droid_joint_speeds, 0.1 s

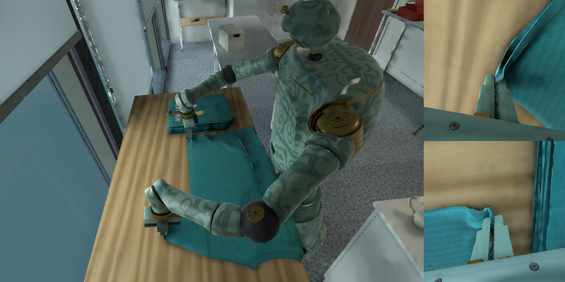R joints 63 34 -67 89 99 -112 -105, 512 -196 839, 0 0 -100, 17 -99 0, 3. L joints 77 42 -83 75 96 -87 -25, 585 305 843, 14 2 -99, -99 -9 -14, 3. Torso joints 318. Base. Camera 399 704 1617, 1 -74 -68, -100 3 -4

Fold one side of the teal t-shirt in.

[0.01, -0.06, 0.01, -0.11, -0.03, 0.02, -0.06, 0.96, -0.02, -0.03, 0.01, -0.05, -0.18, 0.13, -0.03, 0.96, 0.000, 0.000, 0.000, 0.00]
